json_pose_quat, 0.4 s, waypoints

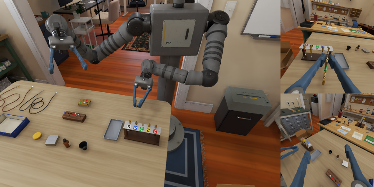R 421 -537 335, 80 36 -49, 51 -83 22, 124. L 447 -241 125, 89 -28 -36, -31 -95 -2, 8. Camera 980 -221 692, -74 0 -68, 1 100 -1
{"right": {"position": [0.421, -0.537, 0.335], "rotation": [0.043, -0.815, -0.284, -0.503], "gripper": 0.124}, "left": {"position": [0.447, -0.241, 0.125], "rotation": [0.080, 0.813, -0.133, 0.561], "gripper": 0.008}}

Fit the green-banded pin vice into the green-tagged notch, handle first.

{"left": {"position": [0.513, -0.212, 0.138], "rotation": [0.086, 0.714, -0.089, 0.690], "gripper": 0.000}}
